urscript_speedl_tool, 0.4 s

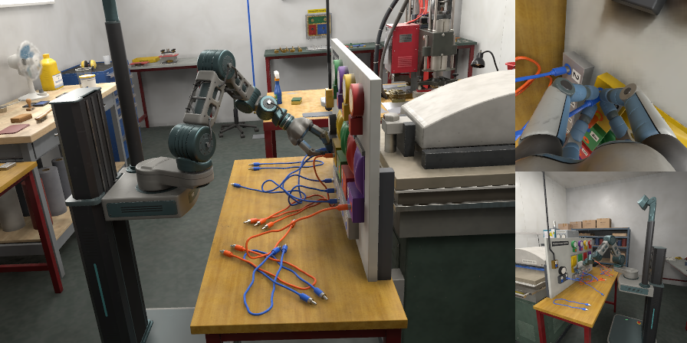R 207 547 1585, 78 57 -27, 41 -78 -47, 9, tips 0 -18 154, 10 0 156, 0 10 156, -23 0 158. Base. Camera 1522, -3 36 93, 100 7 0

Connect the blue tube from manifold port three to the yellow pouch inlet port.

speedl(in_tool([0.000, -0.002, -0.007, 0.01, 0.01, -0.01]), a=5)
rq_move(224)
set_thumb([0.000, -0.016, 0.003])
set_index([0.029, 0.000, 0.001])
set_middle([0.000, 0.028, 0.001])
set_ring([-0.013, 0.000, 0.001])
set_base([0.000, 0.000, 0.000])
